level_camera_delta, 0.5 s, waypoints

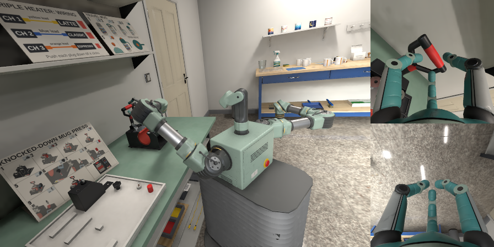R 613 684 1179, 0 100 0, -59 0 81, 14, tips 0 -15 147, 13 8 146, -13 7 146. L -401 284 1098, -90 6 44, -5 -100 2, 46, tips 0 33 147, 26 -16 146, -25 -16 146. Base. Camera 1372, -6 38 92, 99 15 0

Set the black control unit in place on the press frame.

R500500500500500500501t500500500i500501501m500501501 L534496484499500499501t500500500i502500500m499500500 B500500500
